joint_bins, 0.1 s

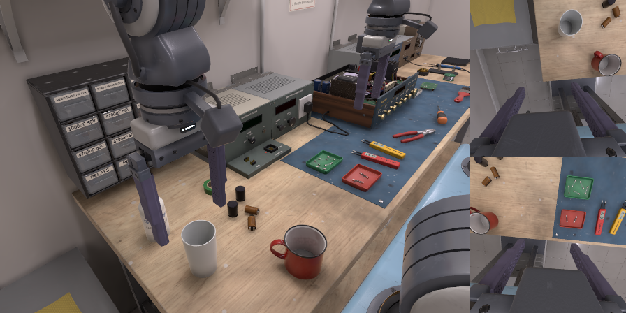R joints 13 -2 126 0 55 -14, 560 -248 1104, 0 0 -100, 1 -100 0, 80. L joints 17 -3 127 0 56 -17, 548 265 1107, 0 0 -100, 0 -100 0, 80. Torso joints 754. Camera 311 405 1359, 62 -57 -53, -70 -72 -5

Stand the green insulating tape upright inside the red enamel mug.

121 137 123 130 122 127 255 128 128 128 128 128 128 255 128
